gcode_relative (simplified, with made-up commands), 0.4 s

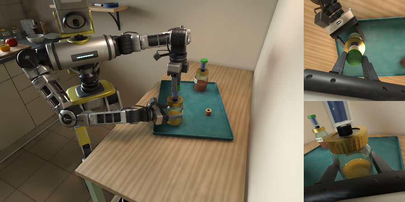R 408 310 70, 10 98 -17, 99 -11 0, 78. L 407 307 206, 1 0 -100, -62 78 -1, 39. Base. Camera 972 -101 616, -73 37 -58, 47 88 -2

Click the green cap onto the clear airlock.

T1 G91 G1 X0.0 Y0.0 Z0.0 A0.0 B0.0 C0.0 S68.6
T2 G91 G1 X0.4 Y0.2 Z16.2 A0.0 B0.0 C0.0 S29.6
